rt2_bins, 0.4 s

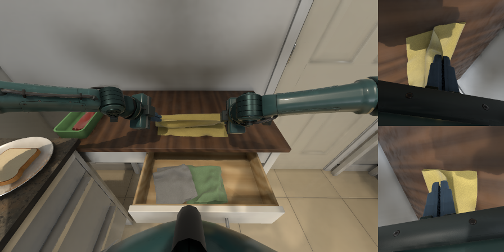R 554 -149 911, 66 0 -75, -75 0 -66, 2. L 565 121 915, 56 -40 -73, 79 0 61, 2. Base. Head 0 42. Camera 113 0 1280, 74 0 -67, 0 -100 0

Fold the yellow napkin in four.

0 116 128 112 127 117 128 248 116 128 111 132 119 130 248 128 128 128 128 128
